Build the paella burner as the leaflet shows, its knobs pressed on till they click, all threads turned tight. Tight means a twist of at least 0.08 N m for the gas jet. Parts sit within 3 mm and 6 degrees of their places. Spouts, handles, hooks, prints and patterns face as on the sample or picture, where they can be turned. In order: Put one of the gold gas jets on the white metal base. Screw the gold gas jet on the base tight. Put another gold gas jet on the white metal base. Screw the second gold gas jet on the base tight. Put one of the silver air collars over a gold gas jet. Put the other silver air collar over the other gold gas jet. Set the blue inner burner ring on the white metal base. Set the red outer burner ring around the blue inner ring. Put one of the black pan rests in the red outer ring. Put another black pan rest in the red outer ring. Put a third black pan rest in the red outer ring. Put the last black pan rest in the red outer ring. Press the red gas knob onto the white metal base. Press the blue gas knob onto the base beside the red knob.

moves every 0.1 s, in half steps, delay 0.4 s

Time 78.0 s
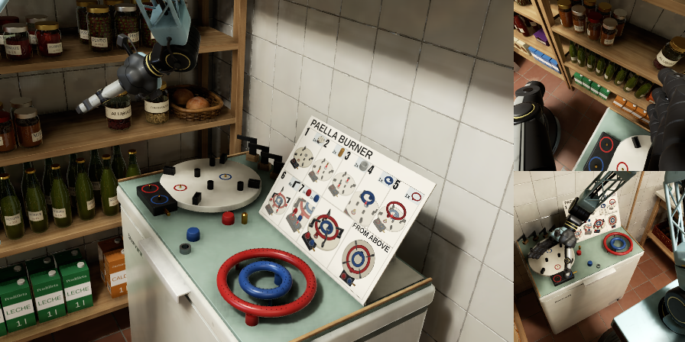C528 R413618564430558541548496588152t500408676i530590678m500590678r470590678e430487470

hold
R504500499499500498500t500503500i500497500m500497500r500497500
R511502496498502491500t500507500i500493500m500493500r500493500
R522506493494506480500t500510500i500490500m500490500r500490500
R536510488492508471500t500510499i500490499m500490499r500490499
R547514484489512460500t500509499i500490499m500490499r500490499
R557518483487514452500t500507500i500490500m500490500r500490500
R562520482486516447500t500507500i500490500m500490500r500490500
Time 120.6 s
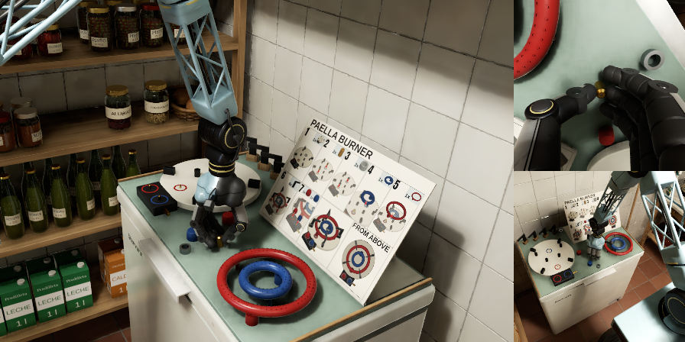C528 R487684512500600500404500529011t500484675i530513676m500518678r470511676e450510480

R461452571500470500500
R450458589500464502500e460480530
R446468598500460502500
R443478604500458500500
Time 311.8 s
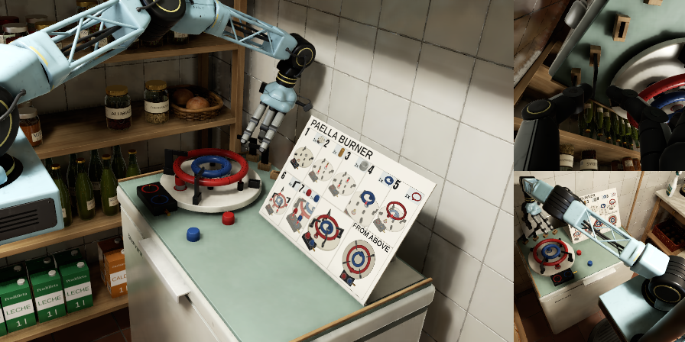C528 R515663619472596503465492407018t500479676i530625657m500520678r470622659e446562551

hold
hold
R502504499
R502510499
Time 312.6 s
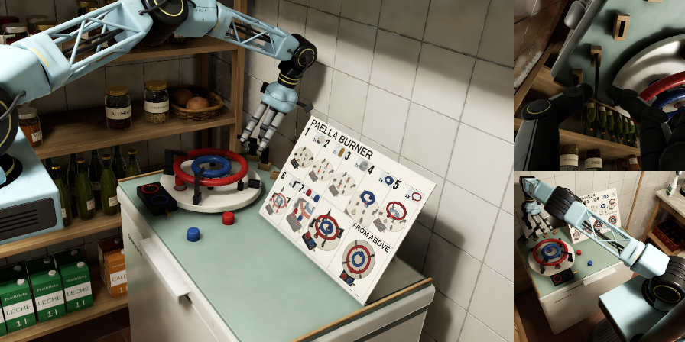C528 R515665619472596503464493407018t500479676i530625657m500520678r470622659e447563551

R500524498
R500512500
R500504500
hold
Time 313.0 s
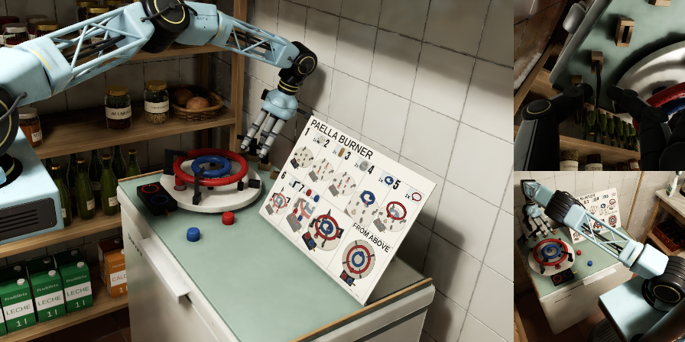C528 R516671619471596503464492407018t500479676i530625657m500520678r470622659e447568551

hold
Rt500501500m500499500r500503498
Rt500504500m500496500
Rt500506500m500495500
Rm500495500
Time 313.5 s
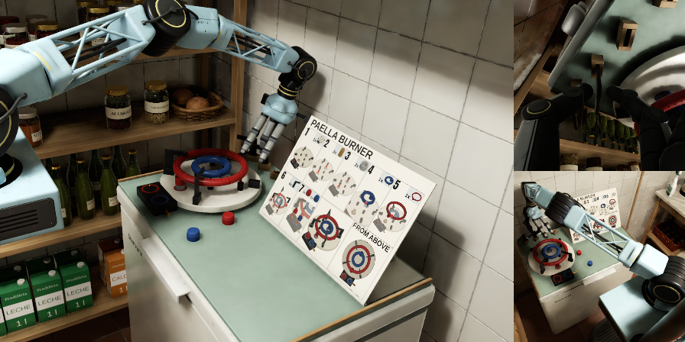C528 R516673619472596503464493407018t500479676i530625657m500520678r470622659e448569551

Rt500506500m500495500
Rt500506500m500495500
Rt500506500m500494500
Rt500502499m500496498
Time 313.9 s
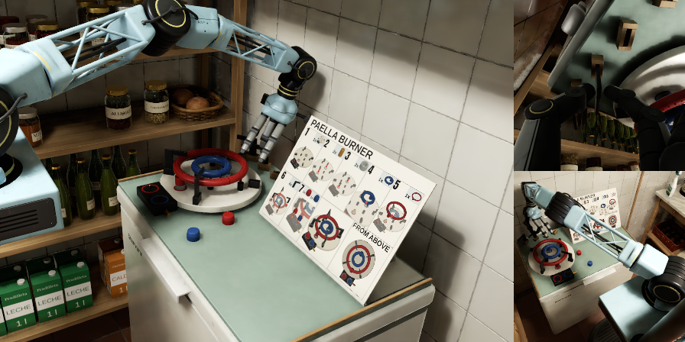C528 R516673619472596503464493407009t500483676i530625657m500515678r470624657e448569551

Rt500506497i500495504m500489495r500495504
Rt500510495i500493506m500483492r500493506
Rt500511495i500493506m500482492r500492506
Rt500512495i500492506m500482492r500492506
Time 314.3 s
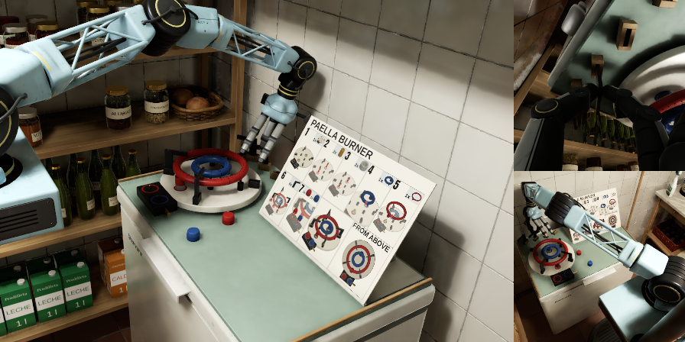C528 R516673619472596503464493407002t500487677i530625657m500512679r470624657e448569551

Ri500492506r500492506
Ri500492506r500492505
Ri500492505r500492505
Ri500492505r500492505
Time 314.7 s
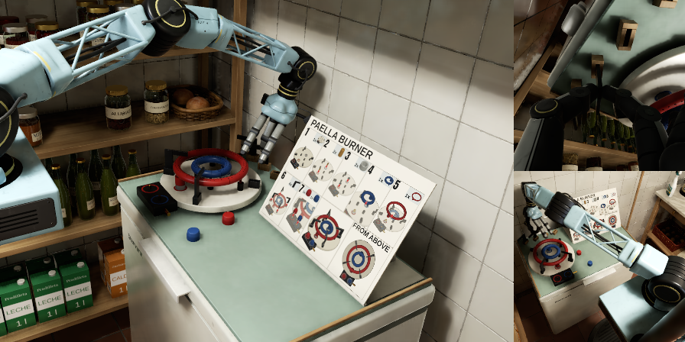C528 R516673619472596503464493407000t500487676i530617663m500511678r470616664e448569551

Ri500492505r500492505
Ri500492505r500492504
Ri500494503r500491504
hold
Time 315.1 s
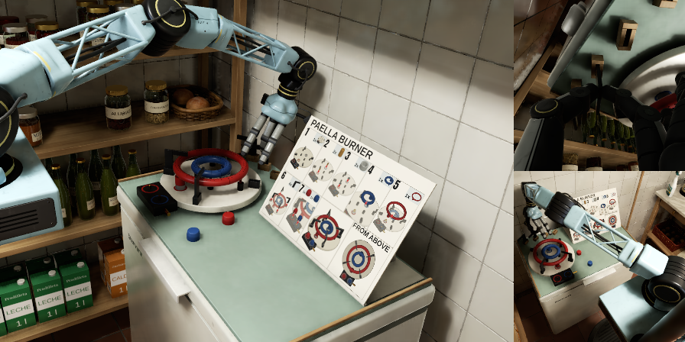C528 R516673619472596503464493407000t500488676i530607670m500511678r470606670e448569551

hold
R500492500i500497501
R500484500
R500472500
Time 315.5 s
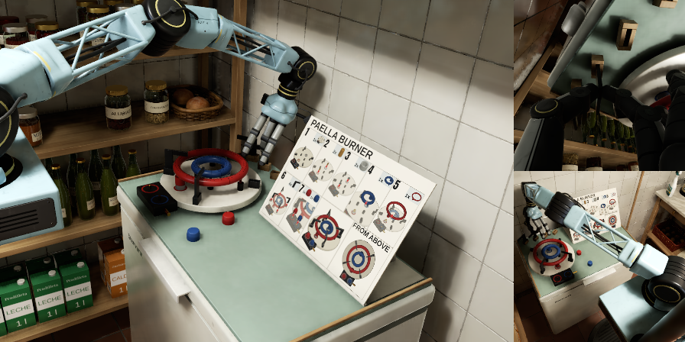C528 R516673619472596503464493407000t500488676i530598675m500511678r470596675e448569551

R500462498500498500500
R498452500500494500500
R492448498500488498500
R478452499501472494500
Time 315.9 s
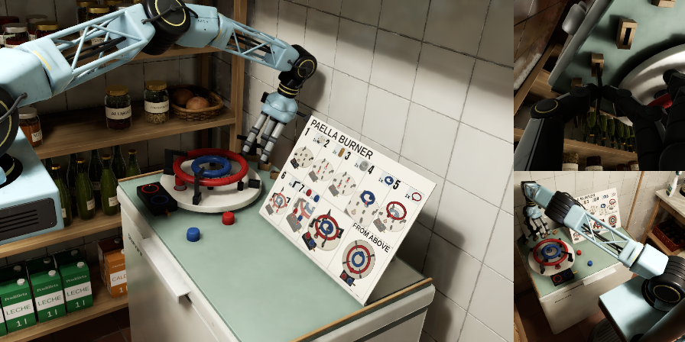C528 R516669619472596503464493407000t500488676i530596676m500511678r470595676e447567551

R464456498502454492500
R447466498502436490500
R441474497503424488500e425450523
R433482495500416490500e419454522
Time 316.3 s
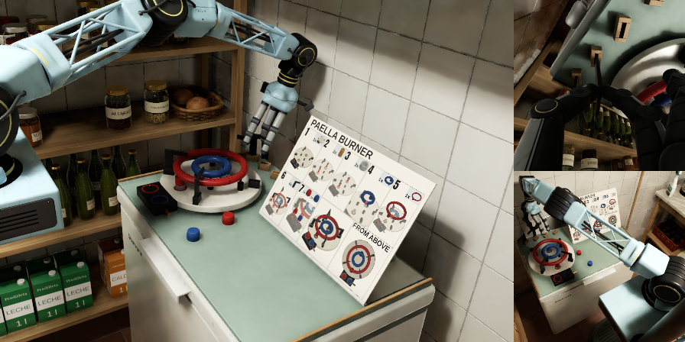C528 R514661619473596502473494404000t500488676i530596676m500511678r470595676e444560551

R432488494498412491500e422458519
R433494495495412495500e429466514
R433498495494412499500e431472513
R433504495492412500500
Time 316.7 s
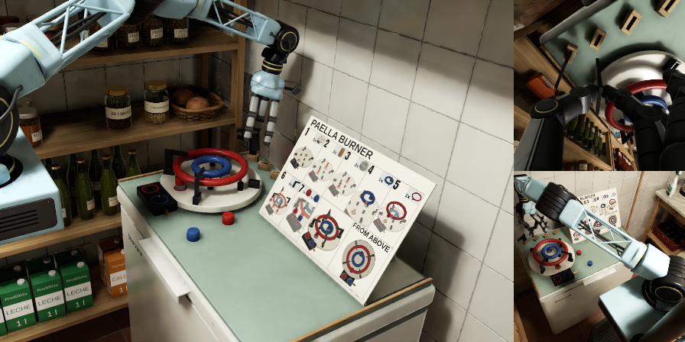C528 R503656618481598493521497402000t500488676i530596676m500511678r470595676e430550555

R435506495489414502500
R442506495487422503500
R448508496488434506500
R462504497491452504500
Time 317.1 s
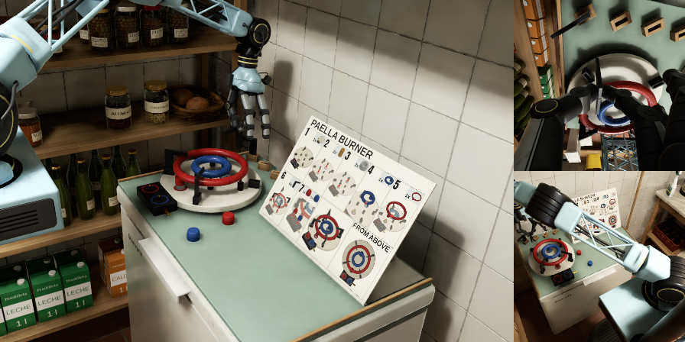C528 R490656616492598482574494433000t500488676i530596676m500511678r470595676e416543558

R476502498493470503500
R490500498496486501500
hold
hold
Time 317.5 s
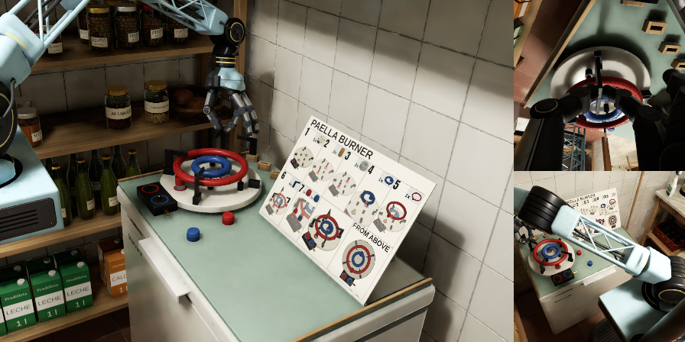C528 R480657615500596473596492474000t500488676i530596676m500511678r470595676e408540559

hold
hold
R504500499
R509502498
R515502499499498498500
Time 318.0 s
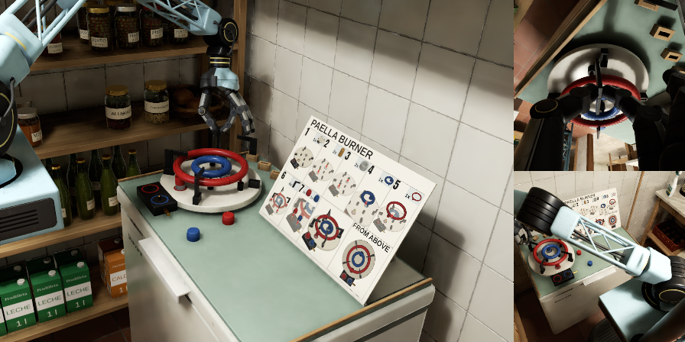C528 R478657615502596471598492480000t500488676i530596676m500511678r470595676e407540559

R517504498497498497500
R515506499
R508510500
R504512501
R500512498
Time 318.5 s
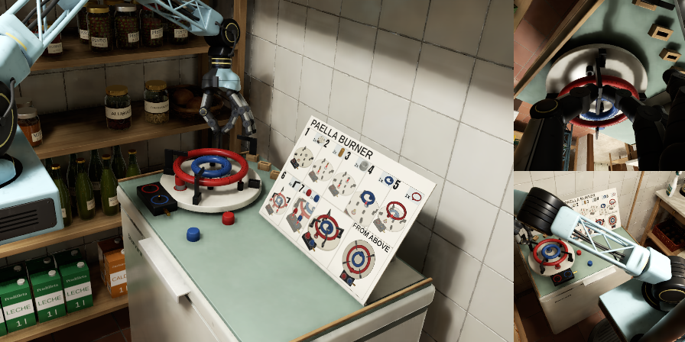C528 R481658615503595470598492481000t500488676i530596676m500511678r470595676e408542559

R500510498
R500508498
hold
hold
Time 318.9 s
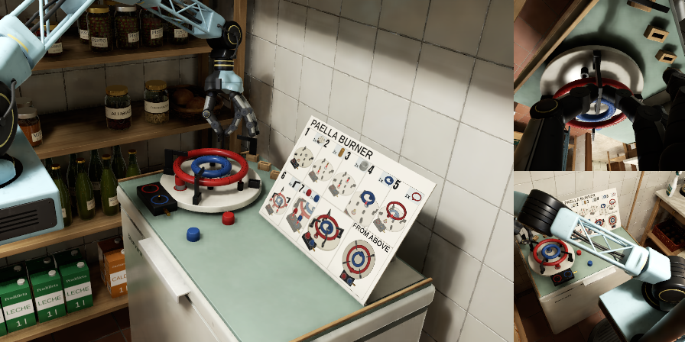C528 R482660615503595470598491481000t500488676i530596676m500511678r470595676e409544560

R500502500
R500496500
R502492499
R507486497
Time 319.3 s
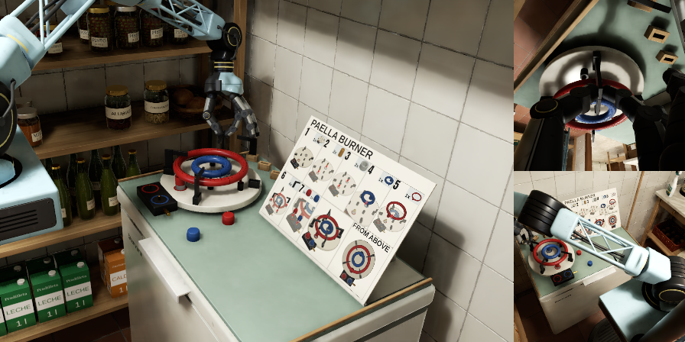C528 R482660615503595470598491481000t500488676i530596676m500511678r470595676e409544560

R516484493
R522488493
R522494495
R517496498
R508498500
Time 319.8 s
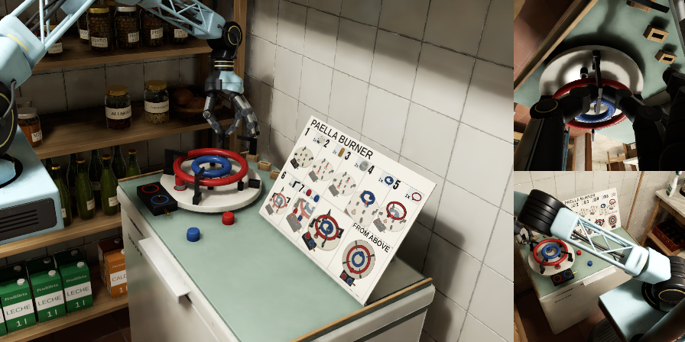C528 R483659615503595470598491481000t500488676i530596676m500511678r470595676e410543559

hold
hold
hold
R494500499
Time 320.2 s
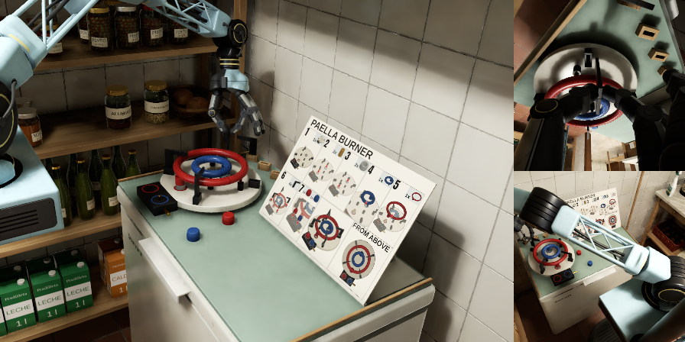C528 R487657614503595470598491481000t500488676i530596676m500511678r470595676e412543559

R488502499
R481504502500498498500
R477506501
R482508500
R490508500502500500500
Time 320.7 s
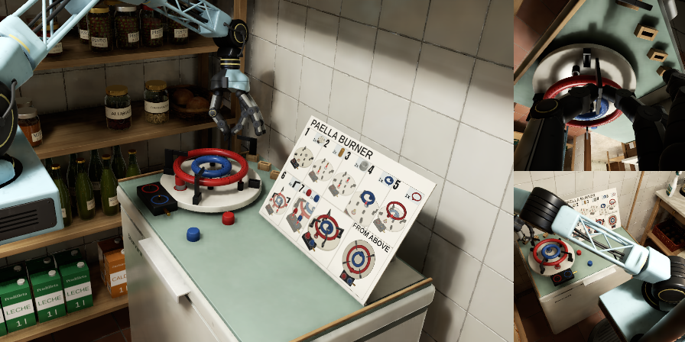C528 R486658614503595470598491481000t500488676i530596676m500511678r470595676e411543559

R498510501
R498512500e493508504
R499512498
R498508500
